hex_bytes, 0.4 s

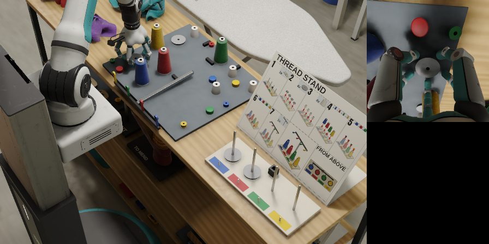R -191 1390 1608, 0 100 0, 25 0 97, 68, tips 0 -42 147, 40 -13 147, 24 34 147, -25 34 147, -40 -13 147. Base. Camera 2259, 0 74 67, 100 0 0

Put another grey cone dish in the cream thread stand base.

800800800800800800AA48008788007968278017BF7A28018477A380186A829801800800800
